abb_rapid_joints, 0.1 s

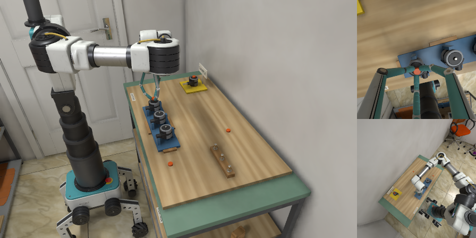R joints 94 31 -100 112 -93 80 36, 403 -23 115, 0 1 -100, -71 -70 0, 15, tips 0 -12 199, 12 7 199, -13 8 199. Torso joints 336. Base. Camera 210 -1129 782, 22 78 -59, 96 -30 -3
MoveAbsJ [94.2,31.2,-100.3,112.2,-92.6,80.4,36.4], vmax, fine, tool0;
g_MoveTo 15.0;
Set_thumb [0.0,-11.9,199.0];
Set_index [12.2,7.4,199.4];
Set_middle [-13.4,7.9,198.9];
Set_torso [335.6];
Set_base [0.0,0.0,0.0];

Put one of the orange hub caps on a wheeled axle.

MoveAbsJ [94.3,30.3,-100.5,111.9,-92.7,80.8,36.4], vmax, fine, tool0;
g_MoveTo 0.3;
Set_thumb [0.0,-5.8,197.0];
Set_index [0.7,2.1,195.5];
Set_middle [-2.7,2.7,195.0];
